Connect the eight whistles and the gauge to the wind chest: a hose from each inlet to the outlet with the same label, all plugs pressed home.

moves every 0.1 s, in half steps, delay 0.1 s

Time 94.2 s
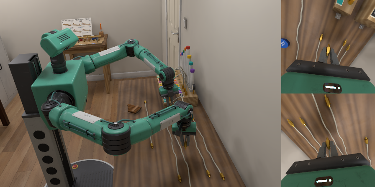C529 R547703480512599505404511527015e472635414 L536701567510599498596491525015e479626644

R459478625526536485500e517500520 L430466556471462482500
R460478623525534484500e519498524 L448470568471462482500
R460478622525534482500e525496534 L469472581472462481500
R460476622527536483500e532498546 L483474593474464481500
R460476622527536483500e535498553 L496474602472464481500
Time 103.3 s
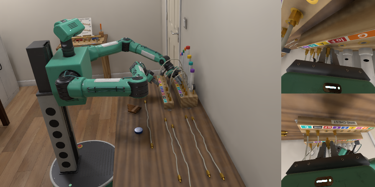C529 R525692627566570528461500592015e491641520 L569707648553569451567500574021e464648726

hold
L496492498
L499478497
L503464495
L504466493
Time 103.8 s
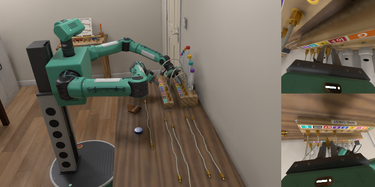C529 R525692627566570528461500592015e491640520 L569706648553569451567500574024e464647726

L505476491
hold
L499496497500500500483
hold
hold
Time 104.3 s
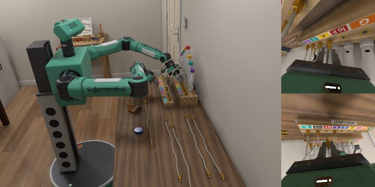C529 R525692627566570528461500592015e491640520 L570701647553570451567500574013e465645725

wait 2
L496504498
L496510498502500501500
L496520498504500502500e509504491
L498528499e511506488
L498538499504500505500
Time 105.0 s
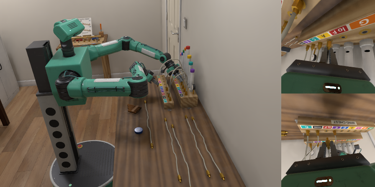C529 R524691627566570528461500592015e491641520 L570702647554569452567500574008e465645725

L498544499
L497550501505500507500
L496556500
hold
L497550501
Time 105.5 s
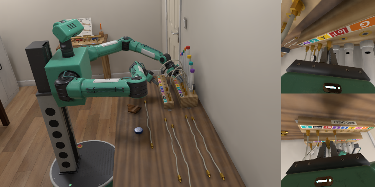C529 R524691627566569528461500592015e491641520 L570703647554569452567499574008e466645724

hold
hold
L496530498502500505500
L496516498501500503500
L496508498501500503500
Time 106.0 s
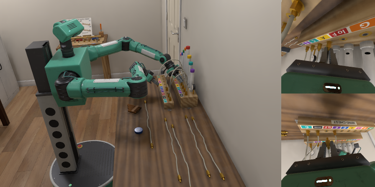C529 R524692627566570528461500592015e491641520 L570703647554568451567500574008e465646724

L496502498503500504518
hold
hold
hold
L495494502
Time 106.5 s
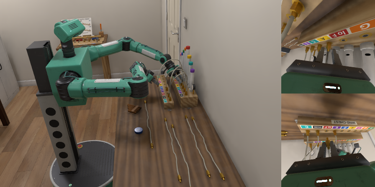C529 R525692627566570528461500592015e491641520 L570704647553570452567500574026e465646725

L479490518502498501500
L463486539506494501500e475474530
L470486557514480499500
L488490566521464495500
L499490570524454493500
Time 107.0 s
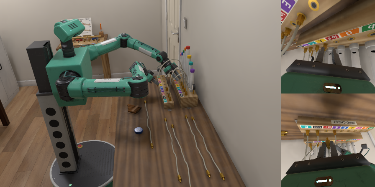C529 R524691628566570528461500592015e491641520 L565701656558572462560495580026e461640730

L503490576527450492500
L502488582527450492500
L497484587527456492500e499484497
L478476597532478495500e480478517
L456468601537502499500e454472539
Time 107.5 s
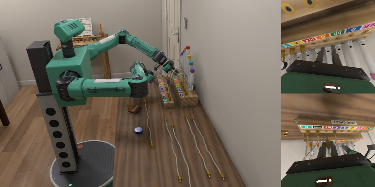C529 R525692627566570528461500592015e491641520 L565699677570572505523471593026e458632731

L422466583530514503500e427474561
L394466555521518502500e413482567
L380468538514518503500e404492567
R499498502 L378468533514518503500e399500562
R503504524 L378470533514518503500e395512557
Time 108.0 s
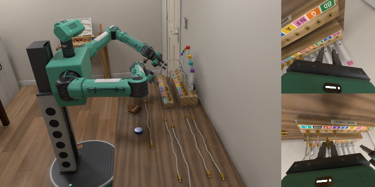C529 R524692628566570528461500592015e491641520 L542690695570570512535452580026e439626746

R508510554 L387472530512516502500e393518552
R512516588e511514590 L410478525510514503500e411520539
R514518609e507516610 L437484516507510504500e440516523
R517522618e502522621 L468490505
R518522616e494526619
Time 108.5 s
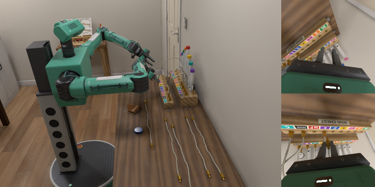C529 R527695648566570527462500592015e493643537 L519684702570571510545446571026e414630758

R523522598503500499500e489526598
R530526577e487526584
R537528549
R542532531
R542528520
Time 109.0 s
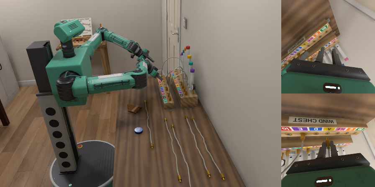C529 R535703669566570528462499592015e490649560 L518684701570571510545446571026e413631758

R534526513
R520514506
R506504501
hold
hold
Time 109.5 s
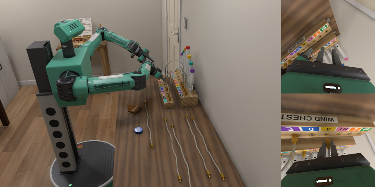C529 R542707671566569528462499592015e489654565 L518684701570571510545446571026e413631758

hold
hold
R497504496
R496512495
R496514495
R497510496
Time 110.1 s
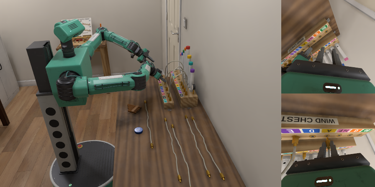C529 R541709671566570528462499592015e489655565 L518684701570571510545446571026e413631758

R497506496
R499506497
R498508499499500502500e497502510
R496512498e497502510
R496510498499500502500
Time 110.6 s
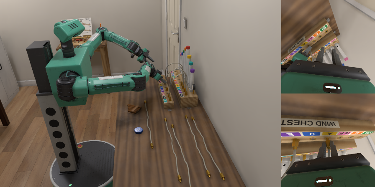C529 R541711671566570528462499592015e489656565 L518684701570571510545446571026e413631758

R499508497
hold
hold
R499516497498500504500
R499526497
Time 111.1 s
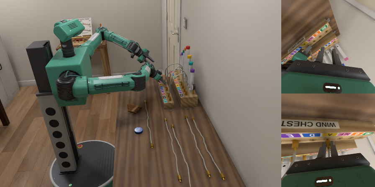C529 R541712671566570528462499592015e489656565 L518684701570571510545446571026e413630758

R499530497497500505500
R499534497
hold
R499528497
hold
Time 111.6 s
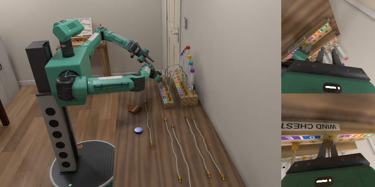C529 R541714671566570528461500592015e488657566 L518684701570571510545446571026e413630758

hold
R499518497498500504500
R501508498500500500500
R501502498
R501500498500500500511
hold
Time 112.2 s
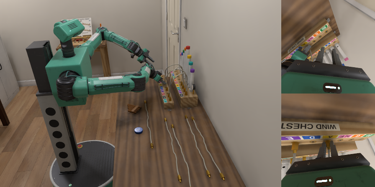C529 R541714671566570528461500592015e488657565 L518685701570571510545446571026e413630758

hold
hold
R494492494
R477472488e505484487 L495500493504502502500
R456452477e510466476 L494502486507504508500
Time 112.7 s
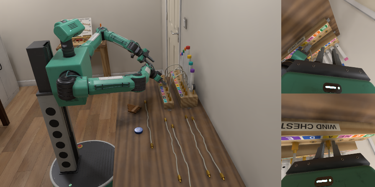C529 R541713670566570528461500592026e488657565 L518684701570571510545446571026e413630758

R440438464496498503500 L491504475511506513500
R436438446492494507500 L489506469514506516500
R443452420482486513500 L488508462517508520500
R453472396470478518500 L488510459519510524500
R465486378463472523500e506448412 L486510454520510526500
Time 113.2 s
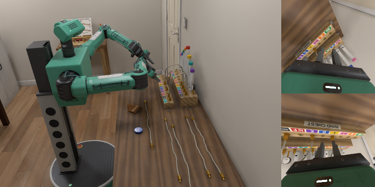C529 R527700657560576525455506589026e492647552 L516686694560579514557445561026e421625755

R471496367458468528500e501450412 L484512453522510527500e569458455
R474498362455466528500 L482510452522512527500e570454449
R473498363455468528500 L483510450522512527500e570456444
R474500366455468528500 L482512452523512530500
R475498367455468528500 L485510451523512530500
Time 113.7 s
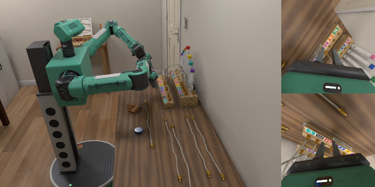C529 R520699623536593507430522568026e492635529 L512690682541588525575452545026e437615743

R476496365456468527500 L483510450523512528500
R476494365456470527500e485478442 L482510449523512528500
R477494368458470528500e485478451 L482508449524512531500
R478494371458470528500e484482453 L484506449524512531500
R480492372459470526500e484484458 L482508448524514531500
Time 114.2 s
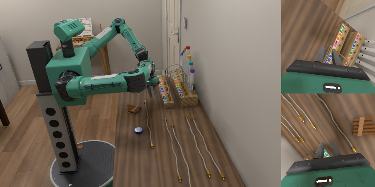C529 R514698589515596477410523536026e488629513 L509692670520589541591467527026e455608725

R479492373459472526500e483482459 L482508448524514531500
R480490379460472524500e482474466 L483508450524512531500
R480492383463472523500e479456475 L485508451523512530500
R484492394465476522500e481462476 L484506458520512526500
R486490407469480520500e484478478 L486502466517510520500
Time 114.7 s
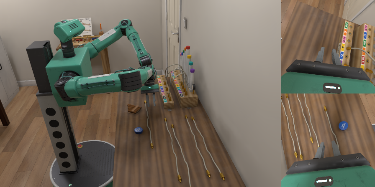C529 R510697558505585448401510506026e483622502 L505695657502582558599490510026e469607703

R489492431476484515500e491492484 L491502475512506515500
R493494453484488509500 L493502483508504511500
R496496478491494504500 L496500491504502505500
hold
hold
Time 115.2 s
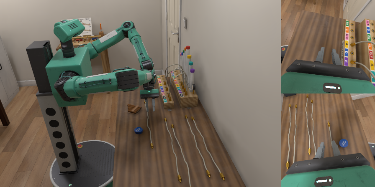C529 R508696545503577436400500495026e480618498 L503695651497576564600500505026e474608692

L499498502500500500500
hold
L497498501
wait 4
B500497500
B500490500
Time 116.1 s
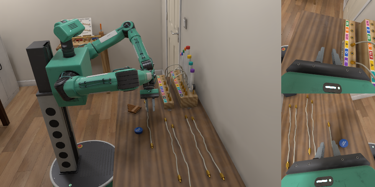C529 R508696545503577436400500495026e480618498 L503695652497576564600500505026e474608692

B500480500
B500468500
B500458499
R498500495 B500449499
B500442499
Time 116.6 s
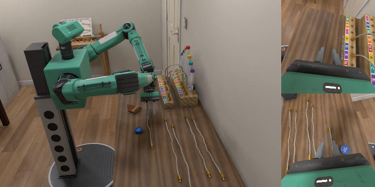C529 R509695533503577436400500495026e480618486 L504696640497577564600500505026e475608680

B499436500
B499432500
B500430499
B500430499
B500431499
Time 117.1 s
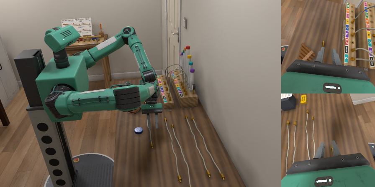C529 R510695499503577436400500496026e482618452 L505695606497576564600500505026e477608647

B499435500
B500440499
B500447499
B500455499
B499465500
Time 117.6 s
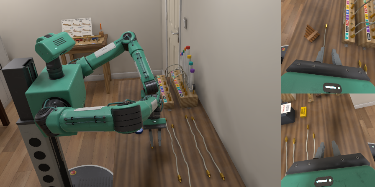C529 R511696466503577436400500496026e483618419 L507695572497576565600500505026e479608613

B500475500
B500487500
hold
hold
hold
